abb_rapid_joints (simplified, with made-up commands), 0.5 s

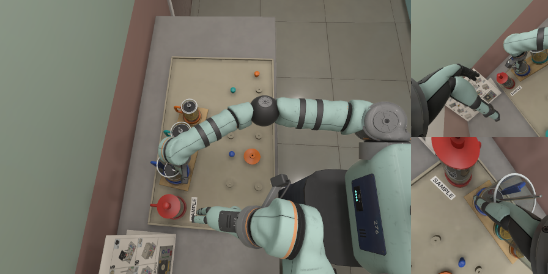R joints 85 29 -61 47 121 -119 76, 565 -122 1005, -65 1 -76, 76 -2 -65, 41, tips 57 73 73, 29 123 78, 3 131 81. L joints 136 50 -88 93 130 -99 102, 464 34 1311, 0 0 -100, -100 0 0, 81, tips 13 10 103, 18 -89 104, 3 -90 105. Torso joints 284. Base. Camera 462 37 1854, 8 -31 -95, -100 -7 -7
T_ROB_R: MoveAbsJ [85.0,28.6,-61.3,47.4,121.4,-118.9,75.7], v10, fine, tool0;
T_ROB_R: g_MoveTo 41.3;
T_ROB_R: Set_thumb [57.2,73.2,73.3];
T_ROB_R: Set_index [28.9,122.7,78.3];
T_ROB_R: Set_middle [3.3,131.4,81.3];
T_ROB_L: MoveAbsJ [136.0,50.3,-88.1,93.0,129.6,-99.1,101.8], v10, fine, tool0;
T_ROB_L: g_MoveTo 80.6;
T_ROB_L: Set_thumb [12.7,10.3,103.3];
T_ROB_L: Set_index [17.8,-89.0,104.3];
T_ROB_L: Set_middle [3.4,-89.5,105.2];
Set_torso [284.4];
Set_base [0.0,0.0,0.0];

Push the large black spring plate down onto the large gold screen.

T_ROB_R: MoveAbsJ [86.0,28.9,-61.2,46.4,125.1,-122.5,76.5], v20, fine, tool0;
T_ROB_R: g_MoveTo 42.6;
T_ROB_R: Set_thumb [57.2,73.2,73.2];
T_ROB_R: Set_index [29.0,122.8,78.4];
T_ROB_R: Set_middle [7.4,134.5,77.9];
T_ROB_L: MoveAbsJ [136.4,50.5,-88.1,93.3,129.8,-99.3,102.1], v10, fine, tool0;
Set_base [0.2,0.2,0.0];
